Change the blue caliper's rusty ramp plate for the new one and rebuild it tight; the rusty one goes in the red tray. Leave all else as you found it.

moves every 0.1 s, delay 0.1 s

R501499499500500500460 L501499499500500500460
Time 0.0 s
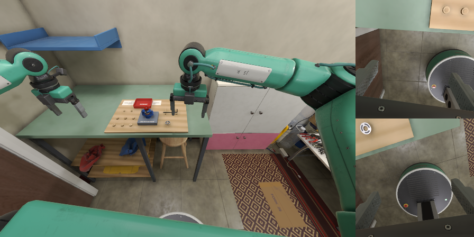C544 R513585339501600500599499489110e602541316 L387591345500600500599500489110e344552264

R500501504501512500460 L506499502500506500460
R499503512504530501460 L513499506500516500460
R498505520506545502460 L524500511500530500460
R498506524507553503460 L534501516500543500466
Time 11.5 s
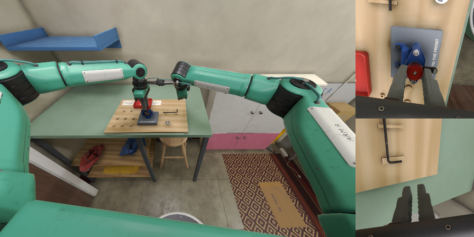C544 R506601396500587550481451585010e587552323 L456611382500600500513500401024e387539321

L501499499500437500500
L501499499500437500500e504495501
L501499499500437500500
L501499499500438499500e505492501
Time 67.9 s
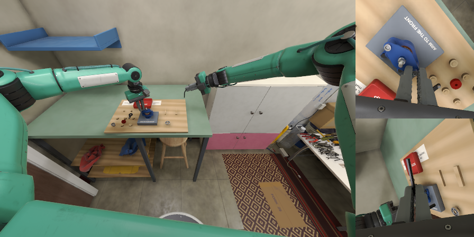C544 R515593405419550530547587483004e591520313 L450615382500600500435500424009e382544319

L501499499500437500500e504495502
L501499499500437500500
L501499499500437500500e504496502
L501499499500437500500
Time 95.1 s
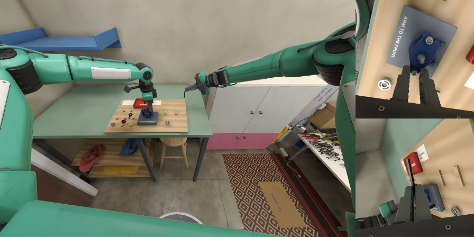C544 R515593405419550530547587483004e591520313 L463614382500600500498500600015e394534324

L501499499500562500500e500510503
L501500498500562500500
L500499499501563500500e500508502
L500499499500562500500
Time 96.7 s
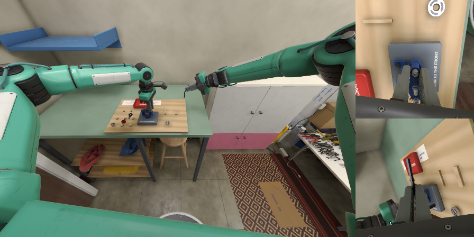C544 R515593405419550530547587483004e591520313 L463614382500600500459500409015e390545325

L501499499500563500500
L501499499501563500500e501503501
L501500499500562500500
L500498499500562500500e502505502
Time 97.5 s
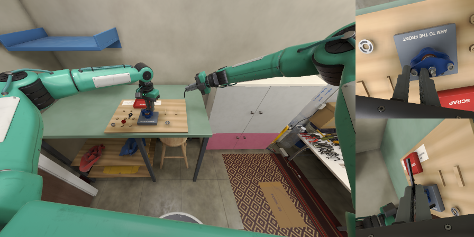C544 R515593405419550530547587483004e591520313 L463615382500600500409500541015e390549325

L501499499500500500500
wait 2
L501499498500475500492e503496501
L500500498500450500500
L500499499500438500500e504497502
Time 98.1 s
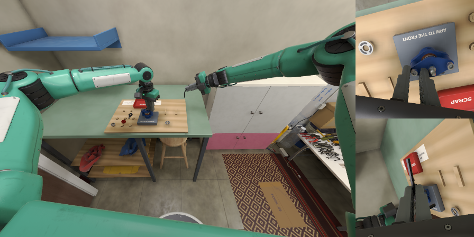C544 R515593405419550530547587483004e591520313 L463615382500600500402500519009e390547325

L500499499500438500500
L500499499500438500500e504497502
L500499499500438500497
L500499499500437500497e505494502
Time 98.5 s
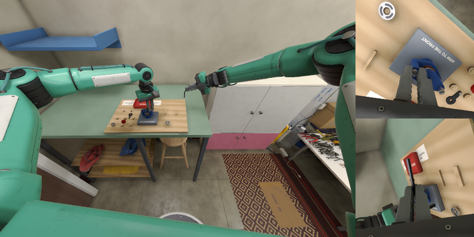C544 R515593405419550530547587483004e591520313 L463615382500600500423500436009e390546325

L500499499500437500497
L500499499500438500497e505495502
L500499499500438500497
L500499499500438500500e505495502
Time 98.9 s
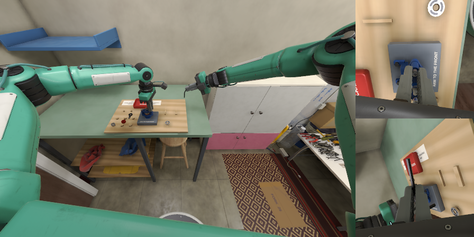C544 R515593405419550530547587483004e591520313 L463614382500600500502500400009e391543324

L500499499500437500500
L500499499500437500500e505495502
L500499499500437500500
L500499499500438500500e505495502
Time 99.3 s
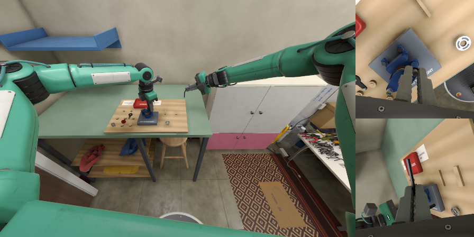C544 R515593405419550530547587483004e591520313 L463615382500600500580500440009e391541324

L500499499500438500500
L500499499500437500500e505494501
L500499499500438500500
L500499499500438500500e505493501
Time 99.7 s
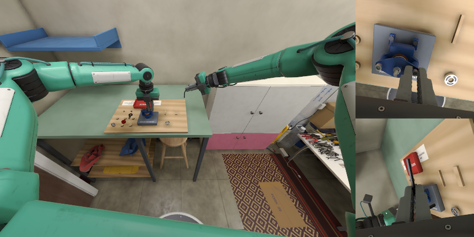C544 R515593405419550530547587483004e591520313 L463614382500600500597500525009e393538324

L500499499500438500500
L500499499501437500500e505493501
L500499499501437500500
L500499499500438500500e506493501
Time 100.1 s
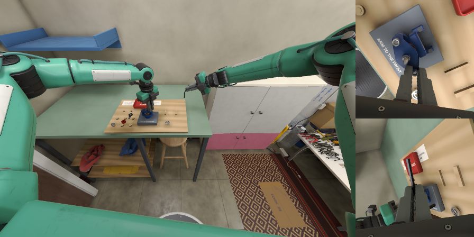C544 R515593405419550530547587483004e591520313 L463615382500600500541500591009e393535324

L500499499500442500500
L500499499500462500500
hold
hold
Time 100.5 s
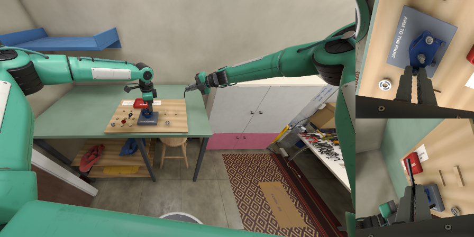C544 R515593405419550530547587483004e591520313 L463614382500600500476500597009e394533324

hold
L500499499501525500506e502502502
L500500499501550500500
L501499499500561500500e500510503
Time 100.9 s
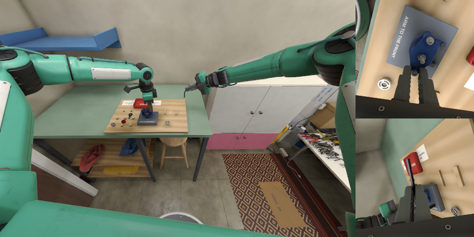C544 R515593405419550530547587483004e591520313 L463615382500600500498500600015e394534324

L501500498500562500500
L500499499500563500500e500510503
L500499499500563501500
L500499499500563501500e502507503
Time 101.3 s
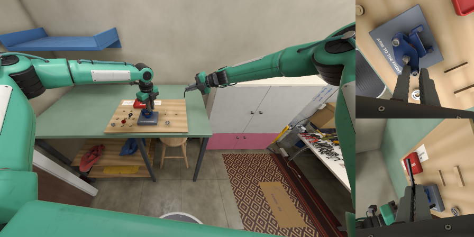C544 R515593405419550530547587483004e591520313 L463615382500600500577500564015e393538324

L500499498500562500500
L500499499500562500500e500508502
L501499499500563500500
L501499499500563500500e501507502
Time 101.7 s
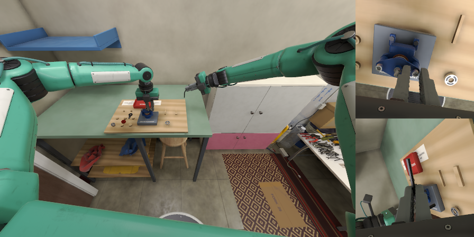C544 R515593405419550530547587483004e591520313 L463615382500600500598500480015e392541324

L501499499500563500500
L501499499500562500500e501507502
L500499499500562500500
L500499499501563500500e500505501
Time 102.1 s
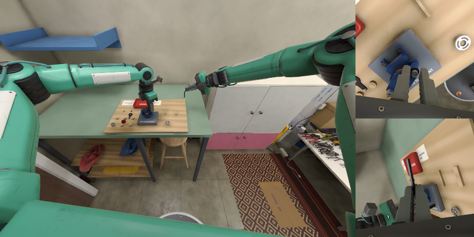C544 R515593405419550530547587483004e591520313 L463615382500600500545500411015e391543325

L500499498501563500500
L501499499500563500500e502505502
L500499499500562501500
L500499499501562501500e502504502
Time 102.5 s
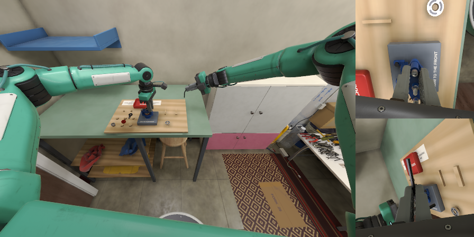C544 R515593405419550530547587483004e591520313 L463615382500600500458500409015e391545325

L500499498500563500500
L501499499500563500500e502505502
L501499499500562500500
L501499499500562500500e501504501
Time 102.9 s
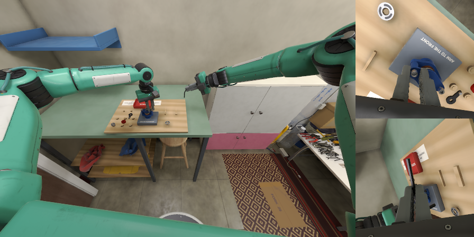C544 R515593405419550530547587483004e591520313 L463615382500600500403500476015e390547325

L500499499500559500500
L500498499500538500500
L500499499500515500500
hold
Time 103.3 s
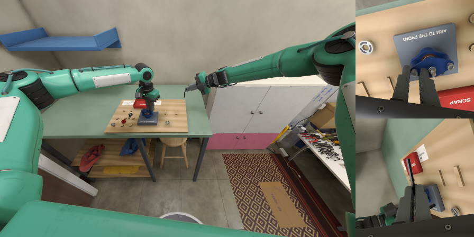C544 R515593405419550530547587483004e591520313 L463615382500600500409500541015e390549325

hold
L501499498500474500492e504497502
L501499498500450500500
L501498499501438500500e503496501
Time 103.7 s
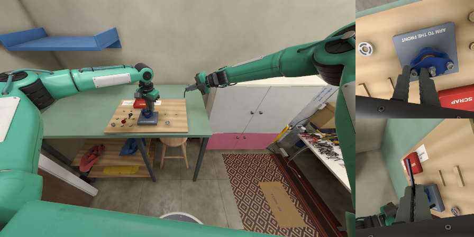C544 R515593405419550530547587483004e591520313 L463615382500600500402500520015e390548325

L501498499501437500500
L501498499500438500500e503496501
L500499498500438500500
L500499499500438500500e504497502
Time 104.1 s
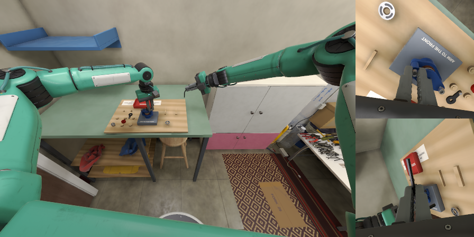C544 R515593405419550530547587483004e591520313 L463615382500600500423500436008e390546325

L500499499500437500500
L501499499500437500497e505495502
L501499499500437500500
L501499499500438500500e504494501
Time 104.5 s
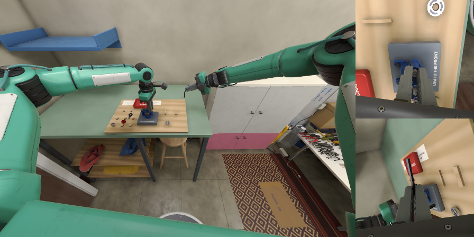C544 R515593405419550530547587483004e591520313 L463615382500600500502500400008e391544325

L501499499500438500500
L500499499500437500500e504495501
L500499499500437499500
L501499499500438500500e504495501
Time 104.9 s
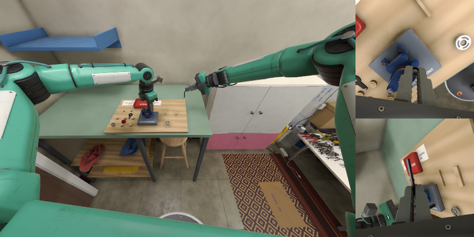C544 R515593405419550530547587483004e591520313 L463614382500600500579500439008e391541324

L501499499500438500500
L501499499500438500500e505493501
L500499499500437500500
L500499499500437500500e505493501
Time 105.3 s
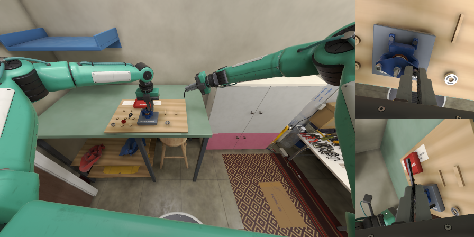C544 R515593405419550530547587483004e591520313 L463614382500600500597500524008e393538324

L500499499500437500500
L500499499501438500500e505493501
L500499499500438500500
L500499499500438500500e506492501
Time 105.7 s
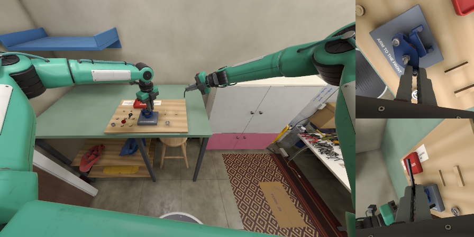C544 R515593405419550530547587483004e591520313 L463614382500600500542500591008e393535324

L500499499500441500500
L500499499500462500500
hold
hold
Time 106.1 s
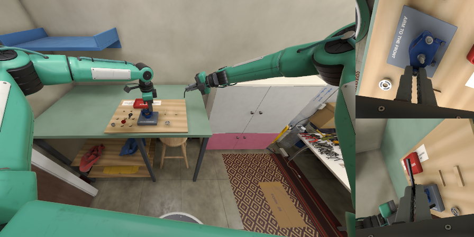C544 R515593405419550530547587483004e591520313 L463614382501600500476500597008e394533324

hold
L500500499501525501506e502503502
L500500499501550501500
L501499498500561500500e500510503
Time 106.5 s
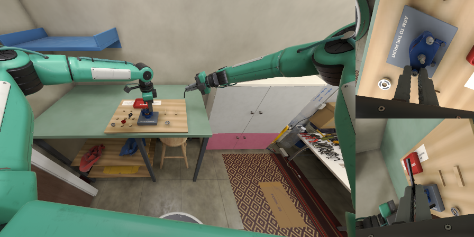C544 R515593405419550530547587483004e591520313 L463615382500600501499499600014e394534324

L501499498499562500500
L500499499500563500500e500510503
L500499499500563500500
L500499499500563500500e500508502
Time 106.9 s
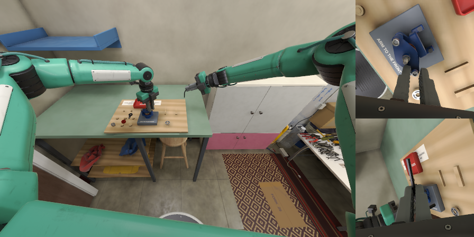C544 R515593405419550530547587483004e591520313 L463615382500600500577500563014e392538324

L501499499500563500500
L501499499500562500500e501507502
L501500499500562500500
L500499499501562500500e500508502
